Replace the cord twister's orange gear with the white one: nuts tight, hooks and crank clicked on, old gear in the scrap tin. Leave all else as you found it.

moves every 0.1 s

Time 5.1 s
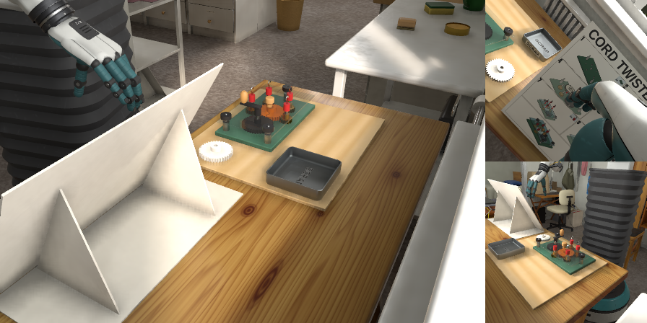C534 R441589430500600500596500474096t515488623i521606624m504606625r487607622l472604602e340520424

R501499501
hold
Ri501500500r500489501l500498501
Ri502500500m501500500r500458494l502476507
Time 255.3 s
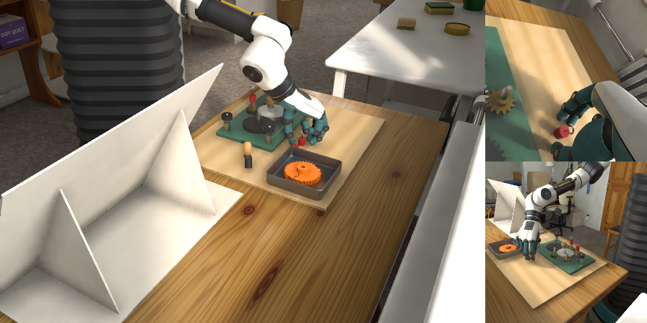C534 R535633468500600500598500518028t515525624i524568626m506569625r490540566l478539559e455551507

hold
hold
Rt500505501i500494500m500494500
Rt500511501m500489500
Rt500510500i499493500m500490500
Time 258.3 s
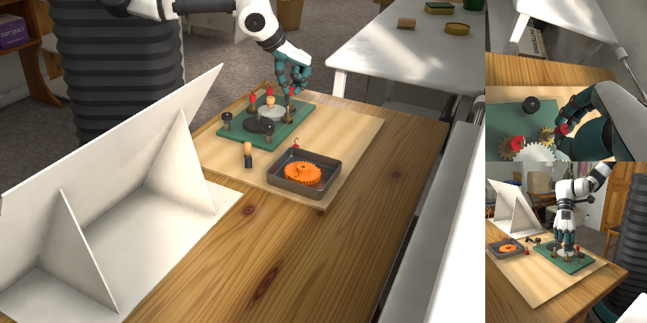C534 R531619503500600500594500534007t515537624i524559625m507558625r490543556l478542551e431563510

R500502500
R500503501
R500504501
hold
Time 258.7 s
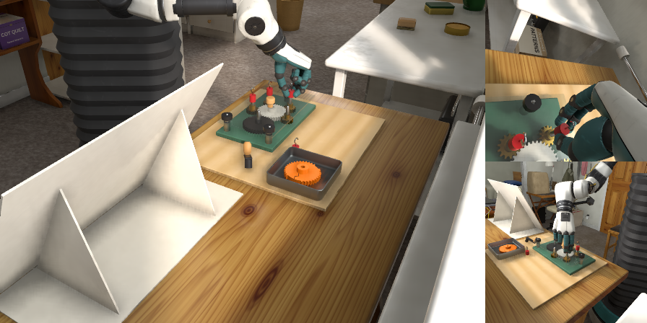C534 R531621503500600500594500534007t515537624i524559625m507558625r490543556l478542551e431563511

hold
hold
R500501501
R500503501
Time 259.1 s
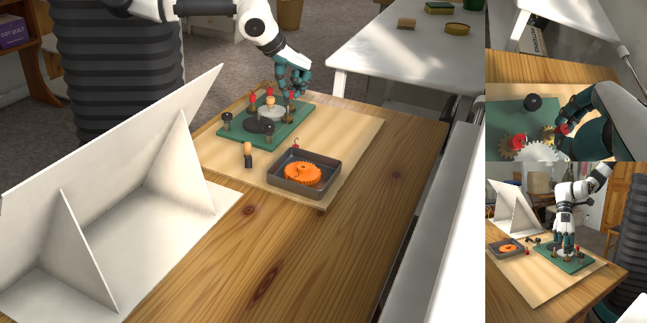C534 R531622503500600500594500534007t515537624i524559625m507558625r490543556l478542551e431563511

R499504501
R499503501
R499503501
R500502501
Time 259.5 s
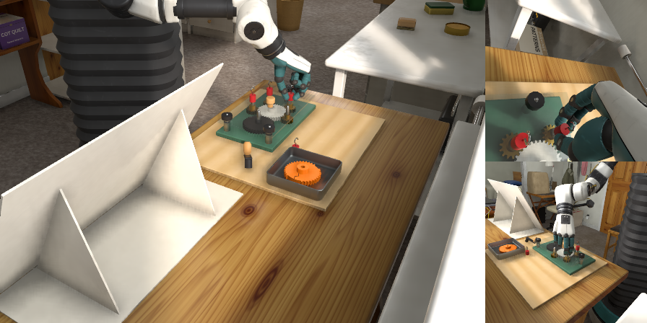C534 R531623503501600500594499534006t515537624i524558625m507557624r490543556l478542551e432564512

R500502501500500501500
hold
hold
R499499500
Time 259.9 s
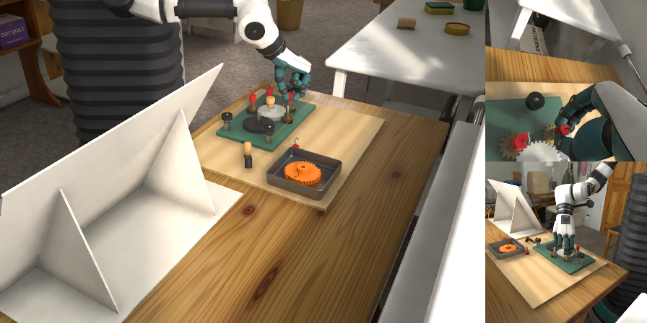C534 R531623503500600500594500534006t515536624i524558625m507557624r490543556l478542551e432564512

R499496500
R499495500
R500495501
hold
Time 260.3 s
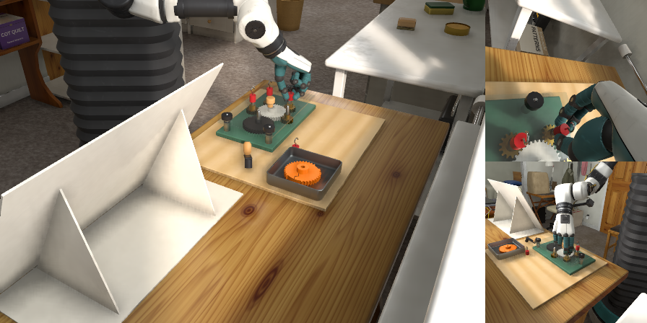C534 R531622503500600500594500534007t515537624i524558625m507557625r490543556l478542551e432563511

hold
Rt501507498i499496499m500497499
Rt500501500i500499500m500499500
Rt500498500i500502500m500502500
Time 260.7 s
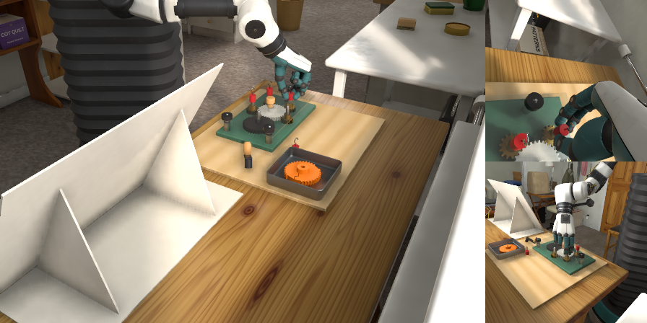C534 R531622503500600500594500534009t515535624i524559625m507558625r490543556l478542551e432563512

Rt500496500i500504500m500504500
Rt500491500i500509500m500510500r500499502l500499501
R499495501t500491500i500509500m500510500r500497503l501497503
R499484501500501500500t500494500i500505500m500506500r500498506l500499504
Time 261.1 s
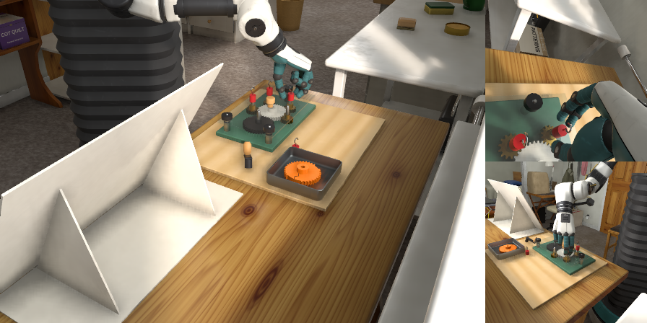C534 R531621503500600500594500534027t515526624i524568625m507568625r490541558l478540553e432563511

R499472498r500499504l500499503
R499469486500504500500l501499505
R498475471500507500500r500500502
R498486457500509500500r500500502l501500504
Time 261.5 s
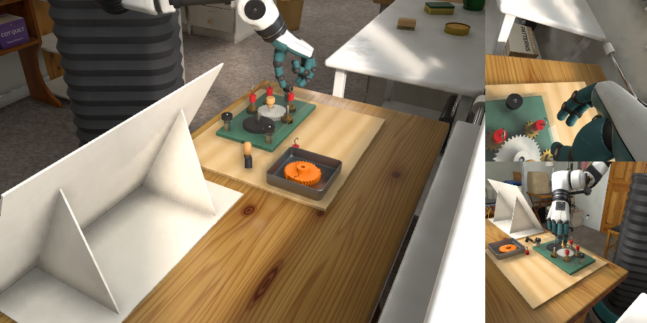C534 R530611496500600500596500527029t515525624i524569625m507569625r490540563l479539558e430559504

R498494448500509500500r500500502l500500502
R498498445500508500500r500500502
R498498444500508500500r500500502
R498499447500509500500r500500502
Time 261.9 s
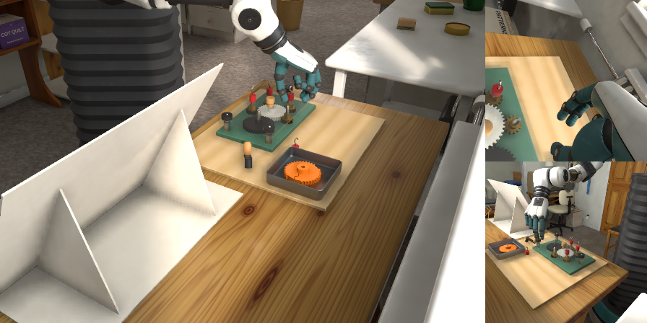C534 R530610473500600501599500516029t515525624i524569625m507569625r490540565l479539560e432550496

R498502450499509500500
R498513464499506500500
R499523479
R500528494500501500500
